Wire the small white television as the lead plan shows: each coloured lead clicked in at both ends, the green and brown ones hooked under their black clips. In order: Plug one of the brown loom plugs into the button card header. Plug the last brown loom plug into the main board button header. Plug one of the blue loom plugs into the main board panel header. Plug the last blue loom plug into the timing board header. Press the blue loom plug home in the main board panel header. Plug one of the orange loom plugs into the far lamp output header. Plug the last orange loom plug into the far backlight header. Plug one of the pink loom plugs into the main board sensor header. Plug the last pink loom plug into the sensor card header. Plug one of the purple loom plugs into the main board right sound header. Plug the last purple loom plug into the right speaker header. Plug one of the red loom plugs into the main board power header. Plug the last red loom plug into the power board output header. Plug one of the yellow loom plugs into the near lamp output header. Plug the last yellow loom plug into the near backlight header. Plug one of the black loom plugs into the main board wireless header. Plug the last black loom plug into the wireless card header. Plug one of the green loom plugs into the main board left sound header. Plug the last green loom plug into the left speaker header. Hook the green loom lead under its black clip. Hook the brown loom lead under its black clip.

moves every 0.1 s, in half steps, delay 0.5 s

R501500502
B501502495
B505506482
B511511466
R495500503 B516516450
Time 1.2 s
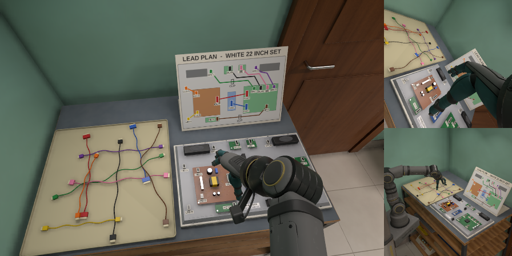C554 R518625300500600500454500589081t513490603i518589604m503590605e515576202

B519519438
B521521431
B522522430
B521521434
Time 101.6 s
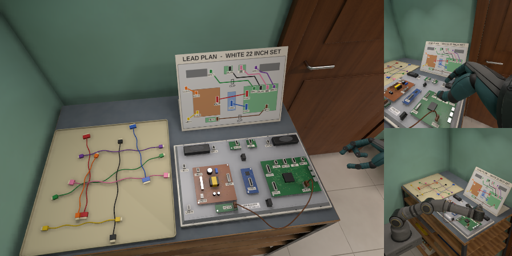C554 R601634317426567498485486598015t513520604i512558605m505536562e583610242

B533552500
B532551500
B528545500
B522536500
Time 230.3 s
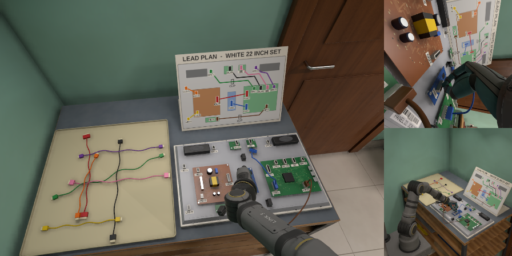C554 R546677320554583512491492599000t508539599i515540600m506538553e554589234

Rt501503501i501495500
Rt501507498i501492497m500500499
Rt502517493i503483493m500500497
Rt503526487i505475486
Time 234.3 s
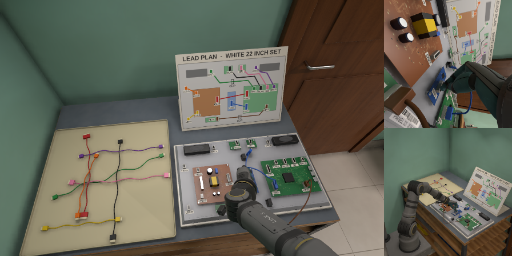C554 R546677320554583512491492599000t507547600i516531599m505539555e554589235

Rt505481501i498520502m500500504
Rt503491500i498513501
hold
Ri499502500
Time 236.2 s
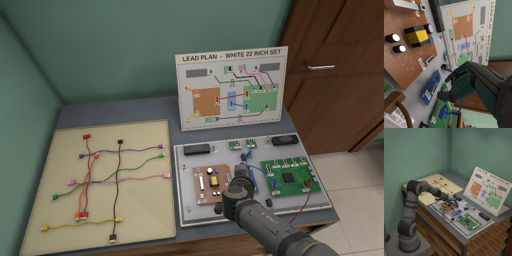C554 R542669319554583512491491599011t513523604i513556604m505537562e556587231

R501498502
Rt500499500
hold
hold
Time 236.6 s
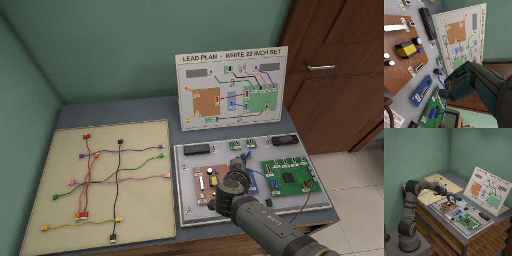C554 R537660319554583512491492599011t513523604i513556605m505537562e557586229

hold
hold
hold
hold
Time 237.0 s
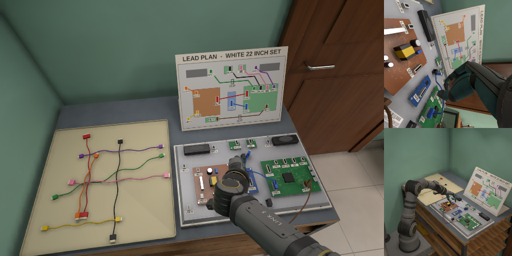C554 R537659319554583512491492599013t513522604i513557605m505537562e557586229

R507496503500508512500t500504500i500497500
R511494507500516523500t500504499
R515490509501524532500t500502500i500499500
R517490508499526533500t500502500i500498500
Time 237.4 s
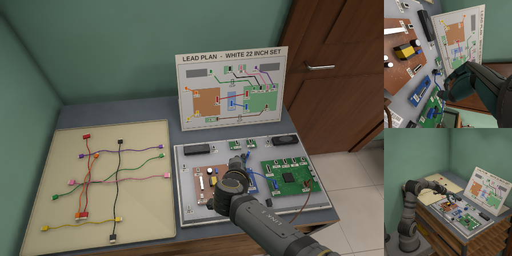C554 R537659319554583512491492599013t513521604i513557605m505537562e557586229

R517490508500526535500t500505499i501494499m500500499
R518490510500526535500t500499500i500499500m500499500
R520490509500526535500t500504499i500496499m500500499
R520490509499526536500t500498501i500502501m500500501
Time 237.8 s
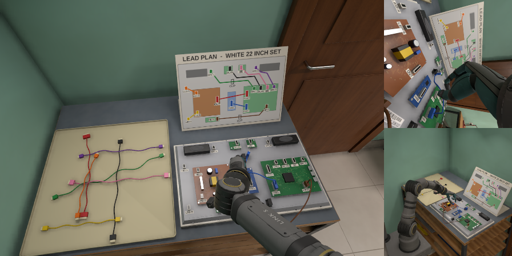C554 R538659319548587509497491600009t513524604i513555605m505537562e558586229

R521490508499526536500
R522490510500526535500
R520496509499526533500
R517502508500524531500
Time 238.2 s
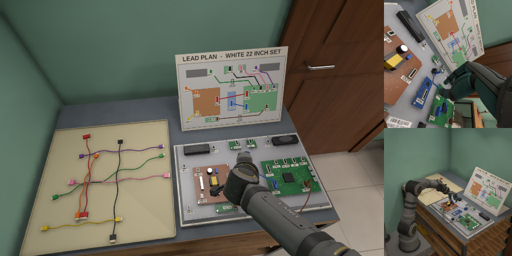C554 R540658320531595504514491599005t513526604i513552605m505536562e560585229

R513518506499516522500
R509528504
R506528501
hold
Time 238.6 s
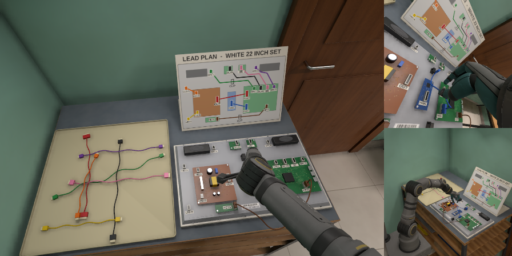C554 R542656321514599501528495596007t513525605i513553606m505537563e563584228

hold
hold
hold
hold
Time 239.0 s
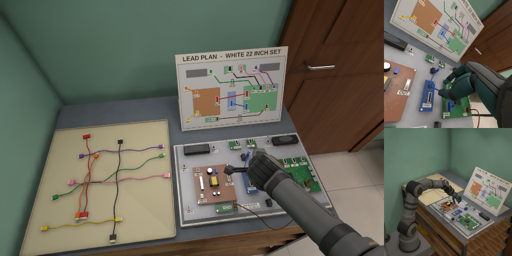C554 R544659322500600500538500592008t513525605i513553606m505537563e564584229

hold
hold
R500506500
R500514500
R501522497
R502524499
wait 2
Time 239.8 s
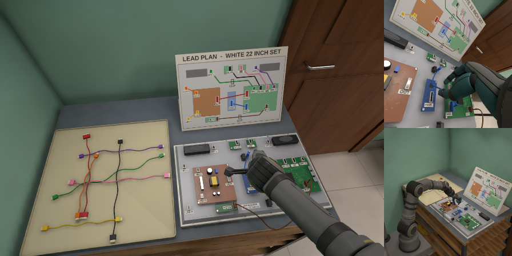C554 R544661322500600500538500592008t513525605i513553606m505537563e563584229

R500502500
hold
hold
hold
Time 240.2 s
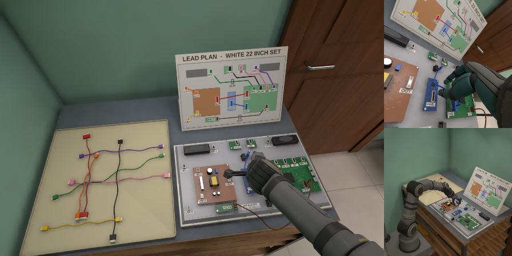C554 R544664322500600500538500592008t513525605i513553606m505537563e563585230

Rt500506500i500494500
hold
Rt500506500i500493500
Rt500505500i501493499
Rt500505500i501494499
Rt500505500i501494499
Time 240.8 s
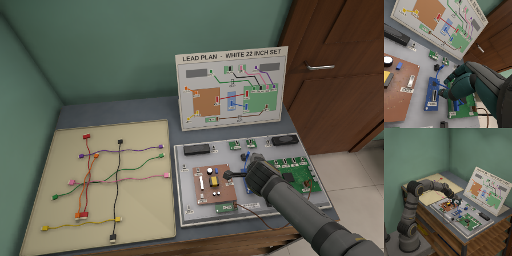C554 R544665322500600500538500592008t513525605i513553606m505537563e563585230

Rt500506500i501494499
Rt500507499i501493498
Rt500508499i501495499
Rt500508497i501492497m500500499
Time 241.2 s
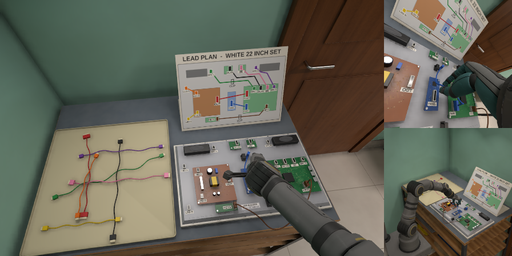C554 R544665322500600500538500592000t513531605i513546606m505537563e563585230

Rt501512496i502487496m500500497
Rt501515494i503482493
Rm500500497
R507488500500498500500t501516495m500500497
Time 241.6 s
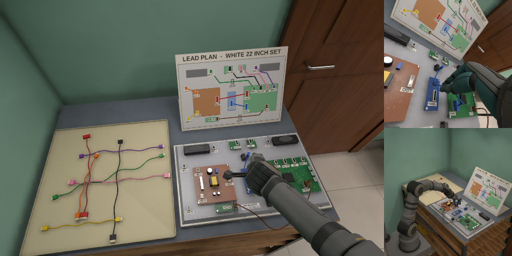C554 R544665322500600500538500592000t513533606i514545606m505537563e563585230

R513476499500494500500i503485494
R519464500500490500500m500500497
R521458499500488500500
R521458496500486500500m500500497
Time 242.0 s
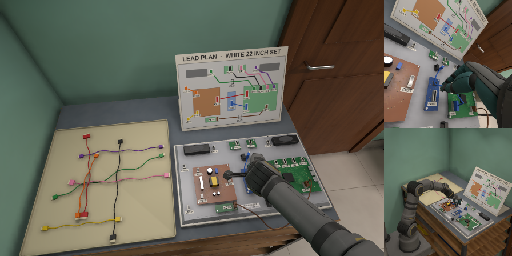C554 R544665322500600500538500592000t513535606i514545606m505537560e563585230

R522460494500484500500
R523466488500478500500m500500498
R526470484500472500500m500501498
R522476482500470500500
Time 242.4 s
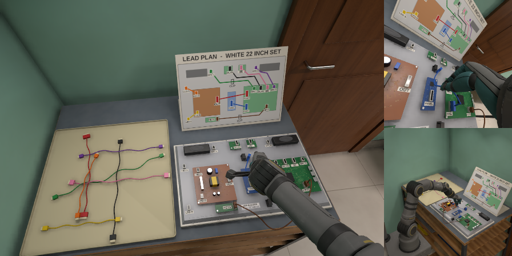C554 R545662322500600500536500593000t513536605i514544606m505537557e564584229

R517482482500472500500
R509490488498480501500
R500498493
R495504496
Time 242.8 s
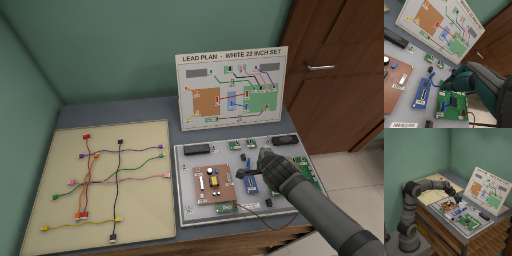C554 R549654321500600500525500597000t513536605i514544606m505537554e568582223

R494512499
R494518499
R496522500
R498518501
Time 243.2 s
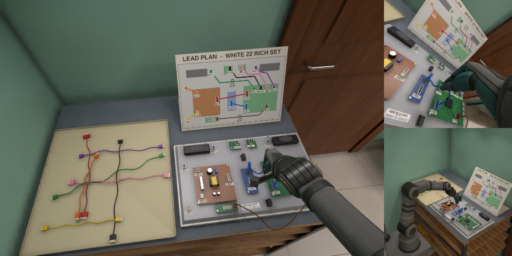C554 R552652318500600500512500599000t513536605i514544606m505538553e570580219

hold
hold
hold
hold
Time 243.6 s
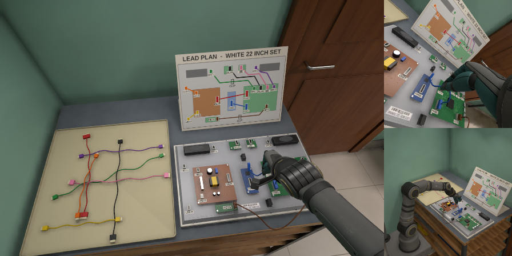C554 R551653317500600500510500600000t513536605i514544606m505538553e570581220

R500500500
hold
hold
hold
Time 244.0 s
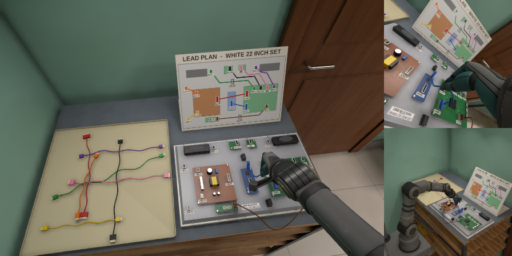C554 R550656317500600500510500600000t513536605i514544606m505538553e570581220

R497496502
R495492503
R490488504
R490488504
R488488503
R488488503
hold
R497494502
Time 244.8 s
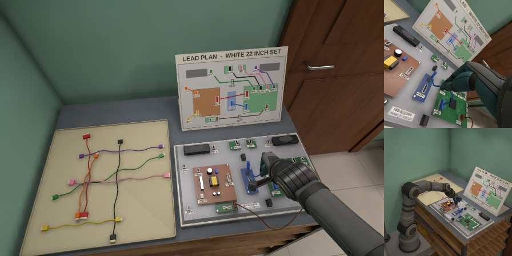C554 R550655317500600500510500600000t513536605i514544606m505538553e570581221

hold
hold
hold
hold
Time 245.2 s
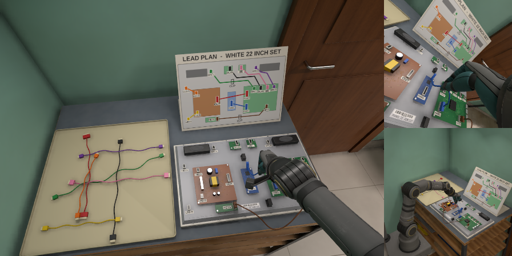C554 R548653318500600500510500599000t513536605i514544606m505538553e570581221

hold
hold
R503502505502508499500
R505506511502514499500
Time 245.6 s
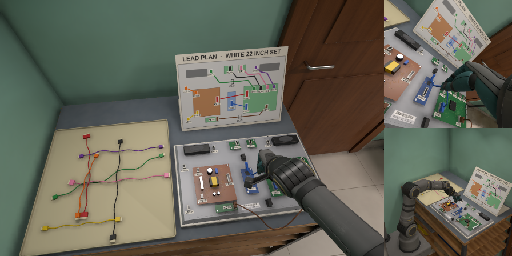C554 R547653318500600500510500599000t513536605i514544606m505538553e570581221

R507508515502522499500
R508510516500524500500
R509510515500524500500
R509510515500522500500
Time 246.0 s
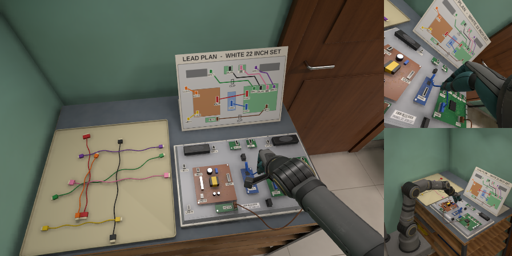C554 R547653318500600500510500600000t513536605i514544606m505538553e570581221

R506506510500516500500
hold
R502500503
hold
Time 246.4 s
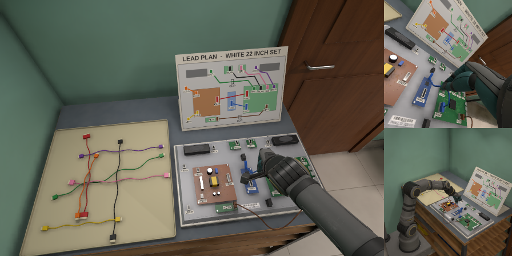C554 R548654320500600500520500598000t513536605i514544606m505538553e568581223

hold
hold
Rt500512496i502487495
Rt500503498i501495498m500499503
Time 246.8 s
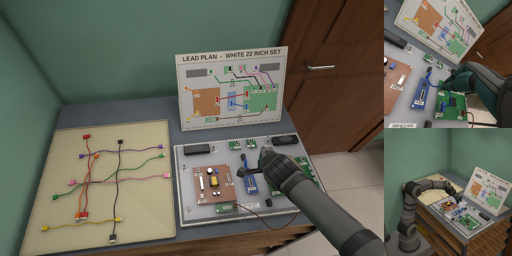C554 R549655322500600500530500595000t513536605i514544606m505538553e567582225

Rt499492499i499506499m500500506
Rt499488499i499510499m500499508
Rt500487499i499510499m500498505
Rt500491499m500499503
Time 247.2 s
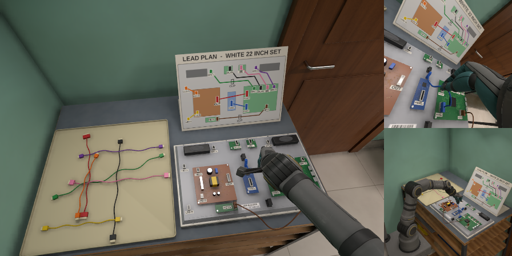C554 R549655322500600500530500595000t513536605i514544606m505538553e567582226

Rt500497500m500500502
Ri500500501
hold
Ri500499500
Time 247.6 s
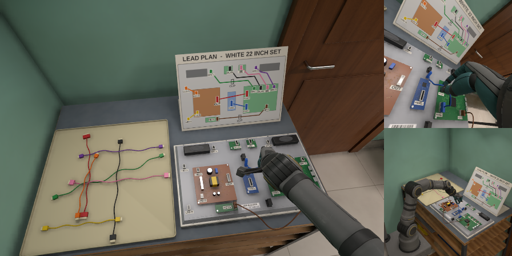C554 R549655322500600500530500595002t512529605i513550605m505537560e567582226

hold
hold
hold
R502490499
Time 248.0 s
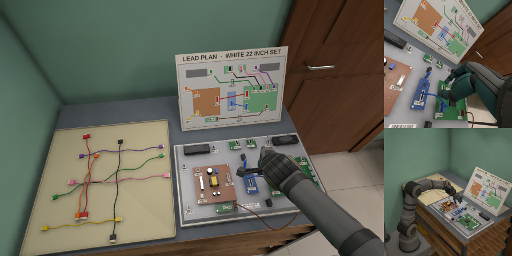C554 R549655322500600500530500595010t512523604i513556605m505536562e567582226

R502478499
R503470498
R507466496
R519468488
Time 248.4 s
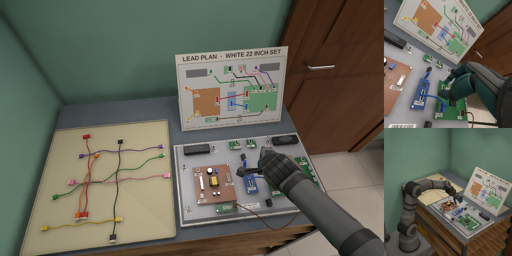C554 R549655322500600500530500595009t512524605i513554605m505536562e567582226

R528468480
R535470474
R537470473
R528480480
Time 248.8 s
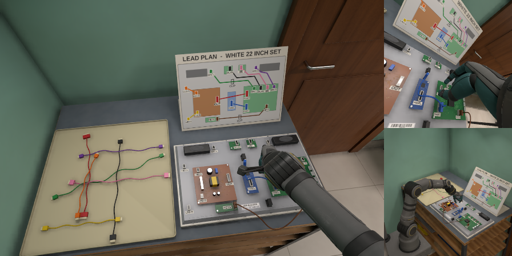C554 R549651321500600500530500595009t512524605i513554605m505536562e568582224

hold
hold
hold
hold
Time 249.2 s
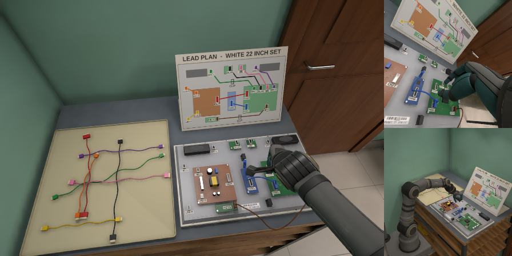C554 R554646318500600500530500595009t512524605i513554605m505536562e570580218

hold
hold
hold
B501496500
B506485500
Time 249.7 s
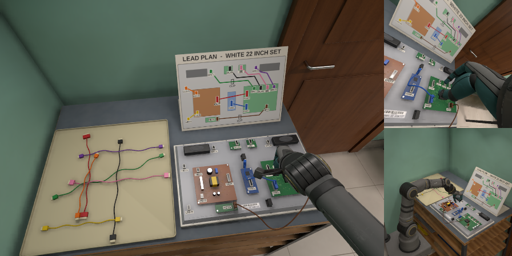C554 R556645316500600500530500595009t512524605i513554605m505536562e571580217

B512470500
B516457500
B519450500
B519449500
B518454500
B513465500
B507480500
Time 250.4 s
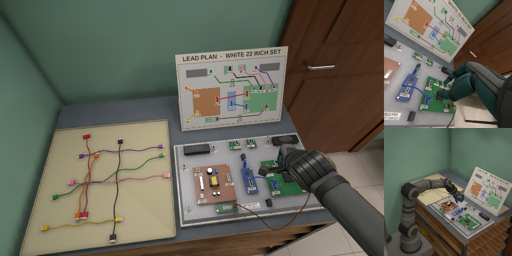C554 R561645319500600500530500595009t512524605i513554605m505536562e577580220

hold
hold
hold
hold
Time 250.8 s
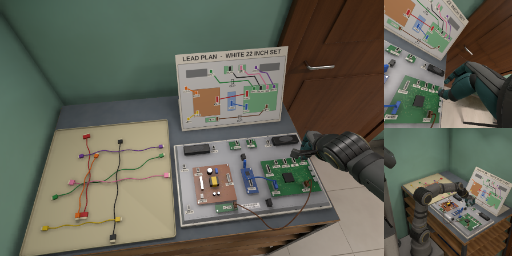C554 R581645329500600500530500595009t512524605i513554605m505536562e596580229

hold
hold
hold
hold
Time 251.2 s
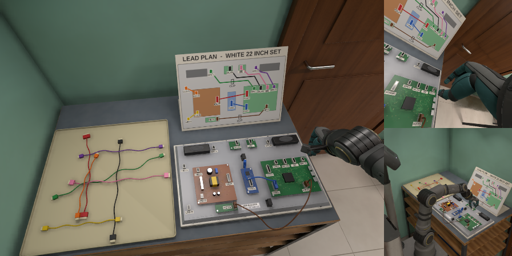C554 R585645331500600500530500595009t512524605i513554605m505536562e601580232

R495512491500492512500t500503500i500498500
R488524484500484523500t501508498i501494498m500500499
R484532477502478534500t500503500i500498500m499500500
R482534474503476536500t500499500i500501500
R482534474504476537500i499503501m500500501
R482536474503476536500
